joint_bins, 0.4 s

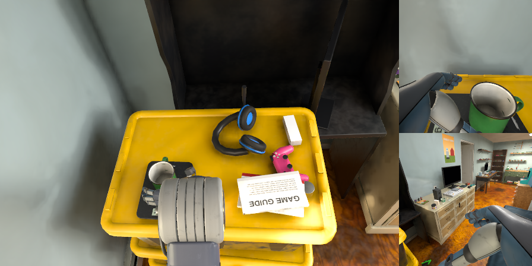R joints -17 -19 -24 135 65 48 -40, 507 -23 1403, -10 76 -65, 99 16 3, 81, tips 13 -10 103, 18 89 104, 3 90 105, -11 90 102. L joints 89 41 -4 122 68 -50 48, 42 647 1124, -21 76 -62, 96 27 0, 81, tips 12 22 97, 17 -100 98, 3 -102 98, -10 -102 95. Torso joints 736. Camera 274 219 1963, -12 60 -79, 99 4 -12

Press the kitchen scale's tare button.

128 128 128 128 128 128 128 255 128 128 128 128 128 128 128 128 128 128 128 128 121 125 139 162 130 115 148 254 130 122 131 128 136 132 128 132 130 128 132 131 128
